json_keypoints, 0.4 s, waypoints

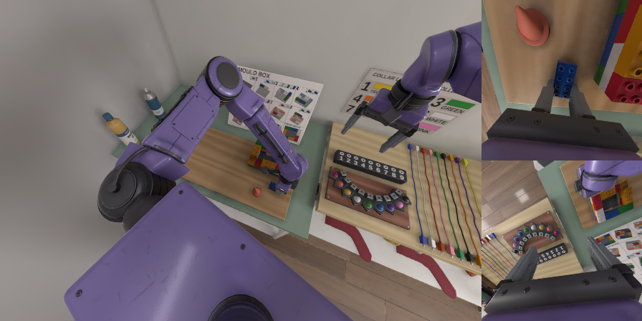R 538 -56 355, 0 0 -100, 0 100 0, 94. L 412 61 31, 0 0 -100, 98 18 0, 31. Base. Head 38 59. Camera 104 42 704, 40 31 -86, 61 -79 0
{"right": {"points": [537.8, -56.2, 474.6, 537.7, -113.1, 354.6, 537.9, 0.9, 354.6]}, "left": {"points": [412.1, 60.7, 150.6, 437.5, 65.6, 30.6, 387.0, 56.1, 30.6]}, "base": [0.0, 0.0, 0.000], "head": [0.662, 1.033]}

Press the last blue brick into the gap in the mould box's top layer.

{"right": {"points": [537.6, -56.1, 474.6, 537.6, -113.1, 354.6, 537.8, 0.9, 354.6]}, "left": {"points": [412.3, 60.8, 156.9, 432.5, 64.6, 36.9, 392.5, 57.1, 36.9]}, "base": [-0.1, 0.0, 0.000]}
